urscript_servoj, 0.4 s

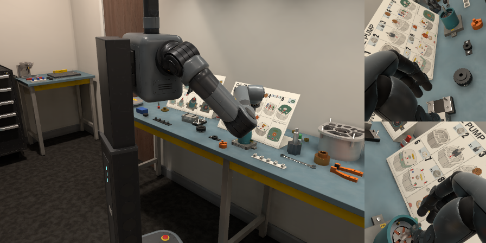R joints 27 39 -45 110 47 -53 1, 544 -26 956, 7 11 -99, 57 81 13, 20, tips 17 28 123, 25 65 124, 6 65 124, -13 40 66. L joints -34 67 27 130 91 -63 -31, 393 378 1038, 0 0 -100, -70 71 0, 35, tips 17 -21 124, 26 -72 125, 6 -72 125, -13 -41 67. Torso joints 767. Base. Camera -371 -1119 1443, 42 84 -34, 90 -44 1
servoj([0.4782, 0.6840, -0.7939, 1.9145, 0.8180, -0.9198, 0.0180]) # right
rq_move(202) # right
set_thumb([0.017, 0.028, 0.123]) # right
set_index([0.025, 0.065, 0.124]) # right
set_middle([0.006, 0.065, 0.124]) # right
set_ring([-0.013, 0.040, 0.066]) # right
servoj([-0.5984, 1.1658, 0.4765, 2.2737, 1.5938, -1.1029, -0.5404]) # left
rq_move(162) # left
set_thumb([0.017, -0.021, 0.124]) # left
set_index([0.026, -0.072, 0.125]) # left
set_middle([0.006, -0.072, 0.125]) # left
set_ring([-0.013, -0.041, 0.067]) # left
set_torso([0.767])
set_base([0.000, 0.000, 0.0000])

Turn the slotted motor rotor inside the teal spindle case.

servoj([0.4550, 0.6633, -0.8197, 1.8621, 0.7972, -0.8666, -0.0098]) # right
rq_move(215) # right
set_thumb([0.017, 0.032, 0.124]) # right
set_index([0.025, 0.062, 0.124]) # right
set_middle([0.006, 0.062, 0.124]) # right
set_ring([-0.013, 0.041, 0.066]) # right
set_base([0.000, 0.000, -0.0003])
